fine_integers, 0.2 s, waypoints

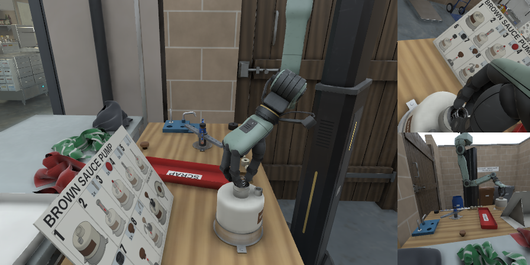R -25 474 172, 4 -3 -100, 42 91 -1, 14, tips 20 38 149, 31 71 150, 8 71 150, -14 52 67. Base. Camera -317 974 531, 62 -69 -38, -74 -67 1
-2482,47366,17173,6655,30205,-372,1444,1970,3758,14900,3102,7076,15006,815,7148,15030,-1360,5206,6744,0,0,0

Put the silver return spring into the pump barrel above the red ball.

-2482,47376,17226,6721,30184,-374,1568,1974,3678,14896,3103,7185,15007,837,7245,15029,-1359,5214,6747,0,-1,1
